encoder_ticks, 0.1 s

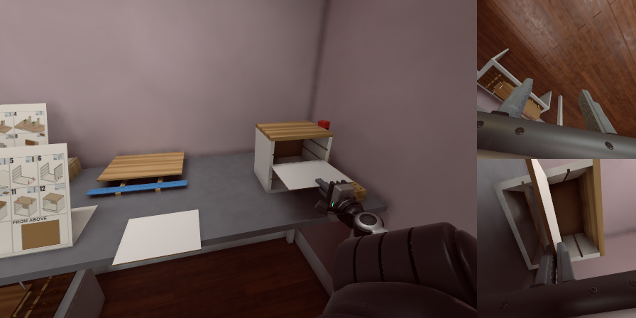R joints -44 24 57 103 121 -1 17, 241 -691 880, 77 -64 0, 0 0 100, 4. L joints 101 50 -98 35 96 -88 -15, 556 533 957, 16 -1 -99, -1 100 -1, 70. Torso joints 337. Base. Head -52 25. Camera 97 -73 1243, 56 -71 -43, -79 -62 0
1546,2321,2691,3216,3419,2034,2244,4,3201,2622,938,2449,3141,1052,1879,70,337,0,0,2048,1458,2336

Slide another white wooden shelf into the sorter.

1559,2333,2688,3200,3417,2033,2244,0,3201,2622,938,2449,3141,1052,1879,70,337,0,0,2048,1458,2336
